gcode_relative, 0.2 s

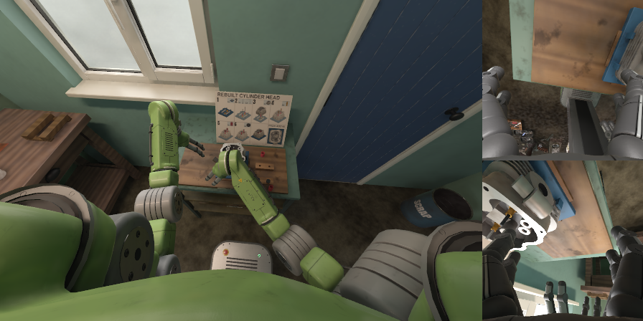R 455 139 149, 37 31 -88, -85 50 -18, 126, tips 18 -70 147, 18 72 146, -18 72 147, -18 -72 146. L 508 309 181, 3 1 -100, 16 -99 -1, 126, tips 19 83 142, 18 -82 141, -18 -82 142, -18 82 142. Base. Head 5 58. Camera 102 8 810, 53 5 -85, 9 -100 0

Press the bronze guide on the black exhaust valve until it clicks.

T1 G91 G1 X0.3 Y0.0 Z-7.8 A-0.3 B0.0 C0.0 S126.1
T1 M100 (thumb) 0.0 -2.9 0.0
